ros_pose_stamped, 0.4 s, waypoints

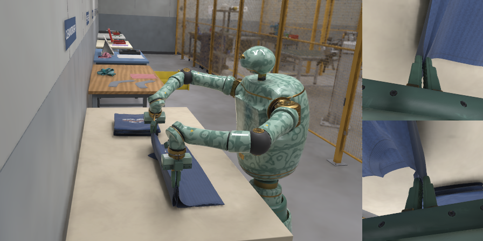R 550 -307 102, -2 -42 -91, 100 -3 -1, 5. L 572 305 97, -1 0 -100, -100 4 1, 5. Base. Camera 889 1484 741, -25 -92 -30, -97 25 5
right_pose: {position: {x: 0.5501, y: -0.3066, z: 0.1022}, orientation: {x: 0.701, y: 0.679, z: -0.159, w: 0.147}}
right_gripper: {position: 0.0046}
left_pose: {position: {x: 0.5721, y: 0.3051, z: 0.0972}, orientation: {x: 0.694, y: -0.720, z: -0.001, w: 0.004}}
left_gripper: {position: 0.0051}
base: {forward: 0.0000, left: 0.0000, turn_left: 0.000}

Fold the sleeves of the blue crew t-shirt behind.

right_pose: {position: {x: 0.5847, y: -0.3072, z: 0.0703}, orientation: {x: 0.701, y: 0.680, z: -0.158, w: 0.149}}
right_gripper: {position: 0.0023}
left_pose: {position: {x: 0.6038, y: 0.3047, z: 0.0649}, orientation: {x: 0.694, y: -0.720, z: 0.004, w: 0.004}}
left_gripper: {position: 0.0030}
base: {forward: 0.0001, left: 0.0001, turn_left: -0.001}
